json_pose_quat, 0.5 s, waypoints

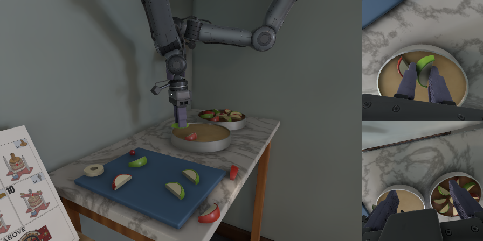R 497 -56 230, 0 0 -100, 0 -100 0, 94. L 352 156 88, -8 -1 -100, 76 -64 -5, 25. Base. Camera -70 886 351, 48 -83 -29, -87 -50 0
{"right": {"position": [0.497, -0.056, 0.230], "rotation": [0.000, 1.000, 0.000, 0.000], "gripper": 0.094}, "left": {"position": [0.352, 0.156, 0.088], "rotation": [0.013, -0.906, -0.422, 0.036], "gripper": 0.025}, "base": [0.000, 0.000, 0.000]}

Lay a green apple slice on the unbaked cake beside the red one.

{"right": {"position": [0.497, -0.056, 0.231]}, "left": {"position": [0.359, 0.140, 0.084], "rotation": [-0.025, -0.923, -0.379, 0.056], "gripper": 0.023}}
